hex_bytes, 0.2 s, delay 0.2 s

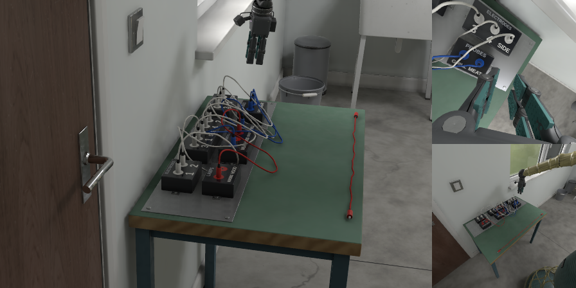R 136 614 2099, -9 98 18, -4 -19 98, 27. Camera 802, 1 40 92, 100 -2 0

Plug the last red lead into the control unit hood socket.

5E27557E270E676613C11
